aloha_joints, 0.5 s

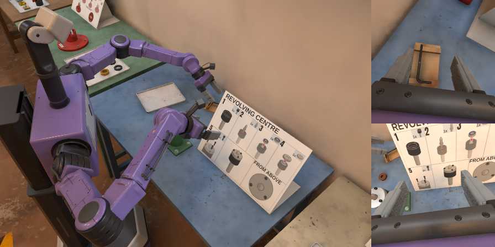R joints 144 67 58 124 75 59 18, 529 -184 1102, 68 35 -64, 46 -89 0, 94. L joints 93 46 75 73 107 42 -42, 706 205 891, 51 -51 -70, -71 -71 0, 68. Torso joints 679. Base. Camera 282 -899 1883, 17 68 -71, 97 -25 -1
[1.628, 0.795, 1.312, 1.278, 1.875, 0.738, -0.735, 0.72, 2.507, 1.170, 1.016, 2.165, 1.311, 1.033, 0.308, 1.00, 0.679, 0.000, 0.000, 0.000]

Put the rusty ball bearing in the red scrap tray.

[1.654, 1.173, 1.284, 1.796, 1.831, 0.670, -0.762, 0.72, 2.506, 1.169, 1.015, 2.165, 1.310, 1.033, 0.310, 1.00, 0.679, 0.000, 0.000, 0.000]
